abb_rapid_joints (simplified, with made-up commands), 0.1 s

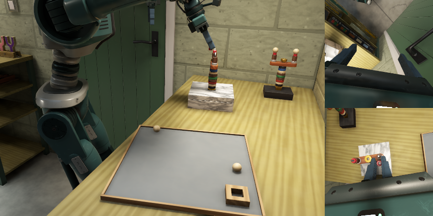R joints 107 18 -100 96 -105 84 93, 531 -42 253, 49 -11 -87, -23 -97 0, 14. L joints -5 111 21 122 116 -91 37, 330 350 305, 0 0 -100, 0 100 0, 110. Torso joints 455. Base. Camera 220 -1041 436, 11 91 -40, 99 -12 1
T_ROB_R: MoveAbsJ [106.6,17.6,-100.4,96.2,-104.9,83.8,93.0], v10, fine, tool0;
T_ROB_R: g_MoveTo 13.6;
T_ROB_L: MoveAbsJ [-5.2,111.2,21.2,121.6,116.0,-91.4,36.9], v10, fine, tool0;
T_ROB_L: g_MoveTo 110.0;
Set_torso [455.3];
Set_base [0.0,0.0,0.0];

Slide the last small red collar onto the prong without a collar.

T_ROB_R: MoveAbsJ [106.3,17.6,-100.5,95.0,-105.1,83.3,91.9], v50, fine, tool0;
T_ROB_R: g_MoveTo 0.2;
T_ROB_L: MoveAbsJ [-5.3,111.2,21.2,121.6,116.0,-91.4,36.9], v10, fine, tool0;
Set_base [-0.2,-0.1,0.0];
